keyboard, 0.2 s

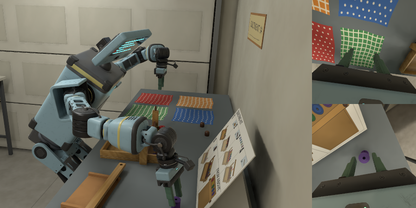R 83 609 829, 21 97 -11, -46 0 -89, 47. L 46 480 1773, -1 100 0, -21 0 -98, 59. Base. Camera 662, 1 32 95, 100 -3 0

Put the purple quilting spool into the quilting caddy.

R> d2 f8 s1
